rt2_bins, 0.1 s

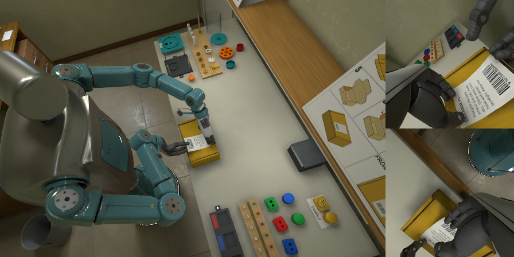R 405 -50 134, 95 0 -31, -31 0 -95, 38, tips 15 20 125, 21 73 125, 4 73 125. L 515 -22 90, 1 -1 -100, -18 98 -1, 33, tips 15 -23 124, 21 -70 125, 4 -73 126. Base. Camera 442 -428 993, 2 47 -88, 95 -28 -13

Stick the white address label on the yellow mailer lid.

0 129 110 134 128 128 128 156 128 128 128 128 128 128 128 128 128 128 128 128 128 128 128 166 128 128 128 128 128 128 128 128 128 128 128 128
